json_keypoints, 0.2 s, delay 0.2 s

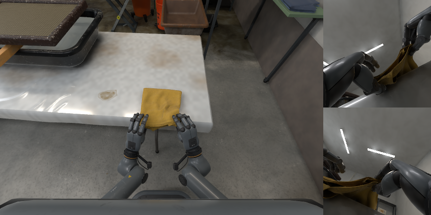R 444 -62 781, 92 39 -9, 10 0 100, 3, tips 17 33 124, 24 52 125, 6 52 126, -13 48 121. L 453 75 743, 95 -31 0, 0 -2 -100, 52, tips 17 -13 124, 27 -83 125, 6 -80 125, -16 -82 121. Base. Head 0 55. Camera 122 0 1325, 57 0 -82, 0 -100 0
{"right": {"points": [334.3, -109.0, 791.2, 443.1, -61.8, 769.5, 445.3, -61.8, 792.0], "thumb": [16.6, 33.1, 123.8], "index": [23.9, 52.3, 125.5], "middle": [5.6, 52.1, 126.2], "ring": [-12.6, 47.5, 120.7]}, "left": {"points": [339.1, 112.7, 743.1, 453.1, 74.8, 707.6, 453.2, 75.9, 779.4], "thumb": [17.4, -13.1, 123.7], "index": [26.9, -83.2, 125.0], "middle": [5.6, -79.8, 124.9], "ring": [-15.7, -81.5, 121.3]}, "base": [0.0, 0.0, 0.000], "head": [0.001, 0.960]}

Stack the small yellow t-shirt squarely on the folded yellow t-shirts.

{"right": {"points": [334.3, -109.0, 791.3, 443.2, -61.8, 770.8, 445.1, -61.8, 790.7], "thumb": [22.7, 73.6, 103.7], "index": [21.8, 26.8, 113.0], "middle": [5.6, 36.1, 117.2], "ring": [-12.4, 47.5, 120.7]}, "left": {"points": [338.1, 112.6, 740.0, 452.1, 74.8, 710.3, 452.3, 75.8, 770.3], "thumb": [17.2, -18.8, 123.7], "index": [26.6, -75.8, 125.0], "middle": [5.6, -71.7, 124.8], "ring": [-15.4, -73.7, 121.3]}, "base": [-0.1, 0.0, 0.000], "head": [0.003, 0.960]}
